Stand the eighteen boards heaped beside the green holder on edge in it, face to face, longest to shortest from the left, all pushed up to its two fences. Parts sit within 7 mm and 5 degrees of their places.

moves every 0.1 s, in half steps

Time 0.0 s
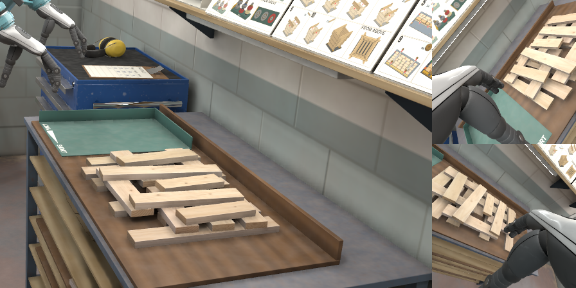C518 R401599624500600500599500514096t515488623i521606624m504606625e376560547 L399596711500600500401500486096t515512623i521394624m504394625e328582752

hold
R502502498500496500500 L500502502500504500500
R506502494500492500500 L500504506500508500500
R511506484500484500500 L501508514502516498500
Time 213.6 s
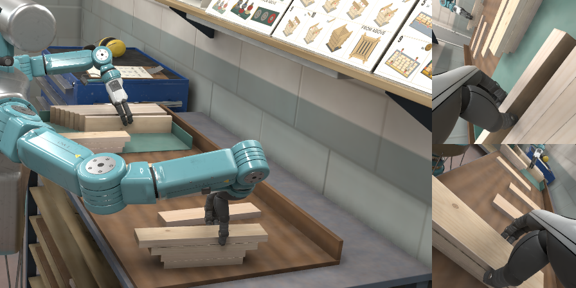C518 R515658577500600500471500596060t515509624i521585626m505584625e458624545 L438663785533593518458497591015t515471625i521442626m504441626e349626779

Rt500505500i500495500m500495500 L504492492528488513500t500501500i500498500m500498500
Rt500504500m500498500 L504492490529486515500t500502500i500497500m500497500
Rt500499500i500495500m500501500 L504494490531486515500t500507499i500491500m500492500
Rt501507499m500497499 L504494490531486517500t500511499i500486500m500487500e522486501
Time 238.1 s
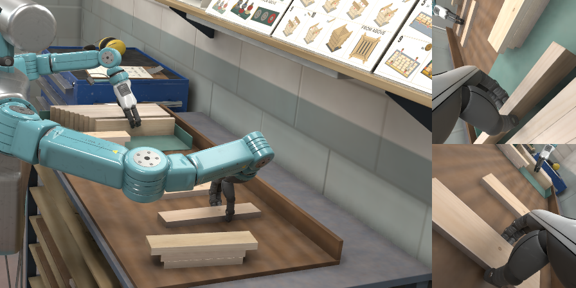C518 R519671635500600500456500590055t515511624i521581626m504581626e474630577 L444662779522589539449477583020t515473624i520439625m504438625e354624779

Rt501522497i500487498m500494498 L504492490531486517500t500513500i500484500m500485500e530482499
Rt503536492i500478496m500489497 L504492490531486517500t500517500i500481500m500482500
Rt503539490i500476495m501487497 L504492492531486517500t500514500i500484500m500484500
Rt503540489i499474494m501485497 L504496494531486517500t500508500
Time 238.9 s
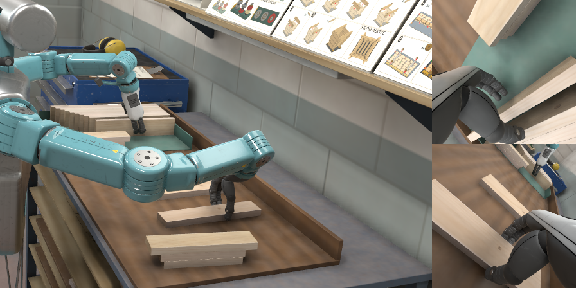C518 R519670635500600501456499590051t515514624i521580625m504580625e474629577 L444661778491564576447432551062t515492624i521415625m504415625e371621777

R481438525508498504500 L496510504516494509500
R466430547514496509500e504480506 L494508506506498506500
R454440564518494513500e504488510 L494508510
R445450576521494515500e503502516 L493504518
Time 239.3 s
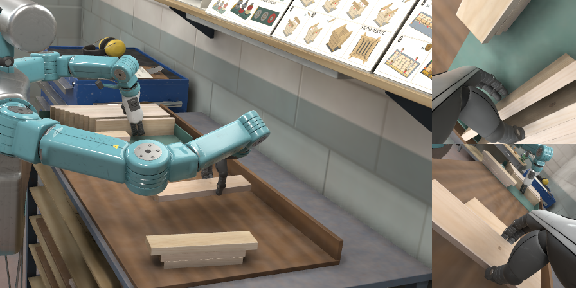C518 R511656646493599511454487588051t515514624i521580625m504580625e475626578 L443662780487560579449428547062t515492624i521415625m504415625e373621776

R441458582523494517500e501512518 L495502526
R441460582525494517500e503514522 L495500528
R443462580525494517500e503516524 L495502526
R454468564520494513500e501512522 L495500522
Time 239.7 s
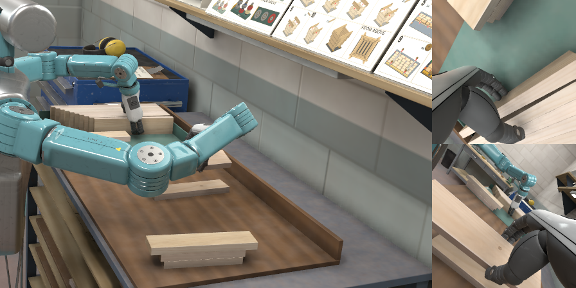C518 R498648664481594528452467581051t515514624i521580625m504581625e476629583 L442662786488561579449428547062t515492624i521415625m504414625e371621777

R466478547514496511500e501510520 L495500518
R481488525508498506500e500506510 L498500510
R494496508504500502500 L500500504
hold
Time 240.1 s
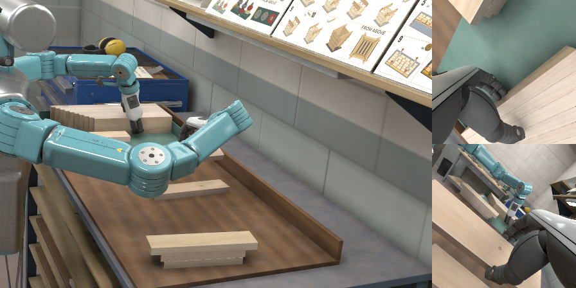C518 R495645669478592532453461579051t515514624i521580625m504580625e476630585 L442662787488561579449428547063t515492624i522415625m504414625e370621777

Li499500500
hold
R498498504502500502500 L500490492498500500500t500494500i500501500
R491494514504498502500 L499474474494500496500t500489500
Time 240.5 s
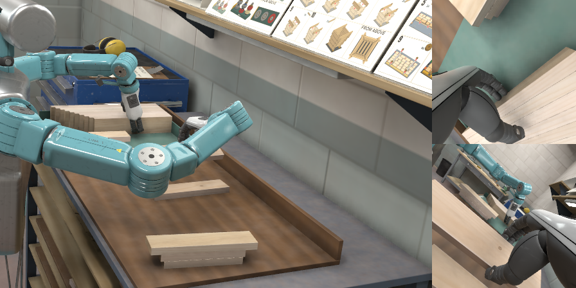C518 R494645669477592533453460579051t515514624i521580625m504580625e476630585 L442661786488562578449429548060t515489624i521415625m504414625e370621777

R479486529508496504500 L493462460488500490500t500495500i500504500m500502500
R464476549514496509500 L484460457481502485500t500493500i500508500m500504500
R454470562518496513500 L477462461473502481500t500498500i500505500m500504500
R449468570519494515500 L473464463469502479500t500497500i500505500m500505500
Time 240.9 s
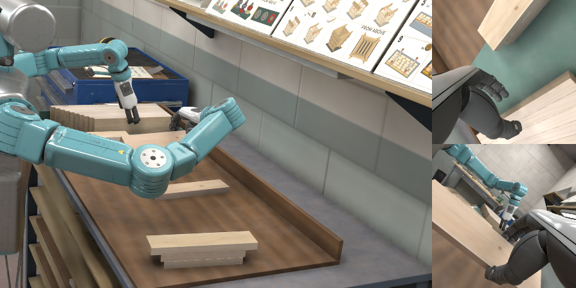C518 R486640681470586541453449572051t515514624i521580625m504580625e476633590 L439653777497574567442444559048t515482624i521421625m504418625e364619779

R449466572521494515500e499514540 L471464463469502479500i500505500m500505500
R447466574524494513500e496512542 L471466463469502477500m500505500
R447466572524494513500e494516546 L473466461469502477500t500499500m500505500
R447466572521494515500e492518552 L476464457469504479500t500498500m500501500
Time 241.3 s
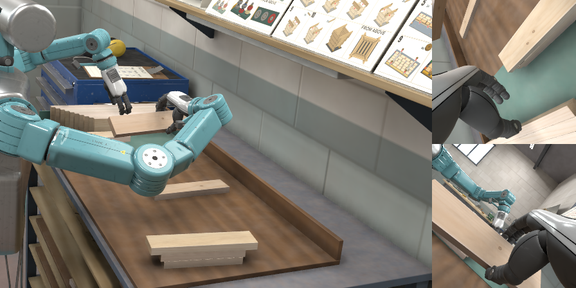C518 R475632697459575553456434560051t515514624i521580625m504580625e475636599 L433646768512586549436469570041t515481624i521426625m504424625e351618780

R449468572519496515500e490518554 L482464453469504479500t500491499i500506500m500502500
R451470568520496513500e488516554 L490464452469502477500t500499500i500501500m500501500
R460474555518496511500t505540488i500473494m500485496e488514546 L496462446467502477500t500502500i500499500m500502500
R475482537512498508500 L502460440467502479500
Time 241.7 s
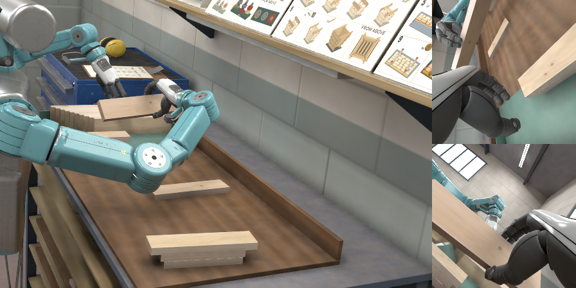C518 R465626710451564560461423550051t515514625i521580625m504580625e473639611 L432638756527592528434497575038t515479624i521427625m504425625e342617779

R487490522508498504500 L512458434469504479500
L519456429469504477500
L525454425469502477500
L529454421469502477500e516496501
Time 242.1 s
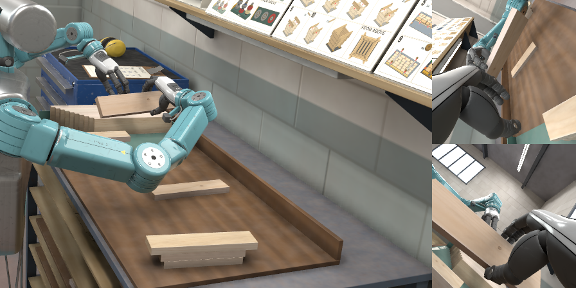C518 R464625712450562561461421548051t516514625i522580625m504580625e472640613 L437628739543590507437524574040t515481624i521426625m504426625e341617779

L533454419469504477500e520496503
L533454417469504477500
R500500500 L531456419469504477500
L529456425471502477500
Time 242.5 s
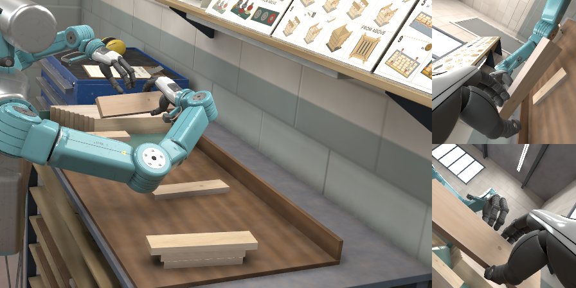C518 R464625712450562561461421548051t516514625i522580625m504580625e472640613 L444618721557581486445550567040t515481624i521426625m504426625e347617780

L522464437477502481500
L516476455482502487500
L509488476490502494500
L502496490
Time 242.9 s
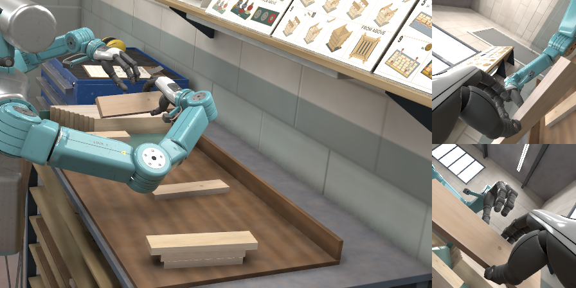C518 R464625712450562561461421548051t516514625i522580625m504580625e472640613 L447613713562575477450561562040t515481624i521426625m504426625e352618780

L500498498498500498500
hold
hold
L504510494t500498500i500502500m500502500
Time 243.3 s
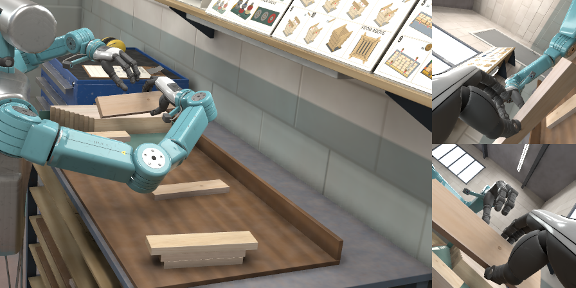C518 R464625712450562561461421548051t516514625i522580625m504580625e472640613 L447613713563574477450562561040t515481624i521426625m504426625e352618780

L508520488t500495500i500505500m500504500
R500500500 L517534481502502500500m500504500
L521542475502502498500t500496500i500505500m500504500
L517536477t500496500i500505500m500504500
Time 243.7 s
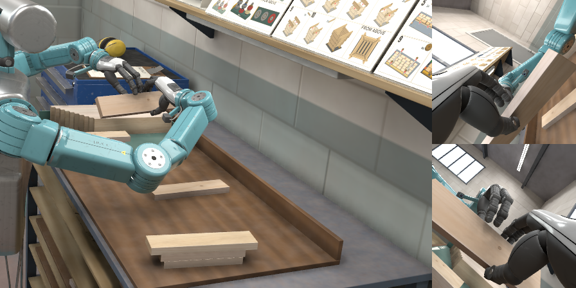C518 R464625712450562561461421548051t516514625i522580625m504580625e472640613 L451621708563574477451561562029t515476624i521432625m504431625e356620779

L511524484m500504500
L504512492t500496500i500505500m500504500
Lt500496500i500505500m500504500
Lt500496500i500505500m500504500
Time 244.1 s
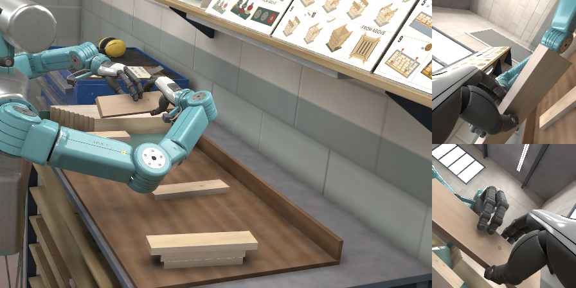C518 R464625712450562561461421548051t516514625i522580625m504580625e472640613 L452623707563574477451561562020t515471624i521438625m504436625e358622779

Lt500496500i500505500m500504500
Lt500501500i500505500m500504500
Li500505500m500504500
Li500500499m500504500
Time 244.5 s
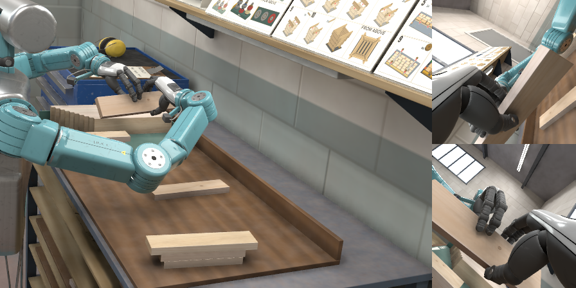C518 R464625712450562561461421548051t516514625i522580625m504580625e472640613 L452623707563574477451561562016t515472625i521442626m504441625e358622779

Li500499500m500504500
Lm500505500
Rt501521497i499486498m500492499 Lt500496499i500502499m500500499
Rt500501500i500500501m500499500 Lt501489498i499507498m500502499
R502498498t500499500i500501500m500501500 Lt501483495i499510496m500503497
